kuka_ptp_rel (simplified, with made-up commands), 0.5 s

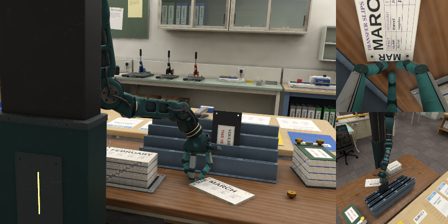R joints 47 2 81 -16 -45 -155, 312 -283 16, 0 0 -100, -42 91 0, 24, tips 0 -20 152, 18 10 153, -17 10 152. Torso joints 783. Base. Camera -815 -430 461, 96 21 -19, 23 -97 4

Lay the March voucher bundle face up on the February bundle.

PTP_REL {A1 3.99, A2 4.38, A3 -5.47, A4 -3.87, A5 0.14, A6 5.98}
GRIP(24.0)
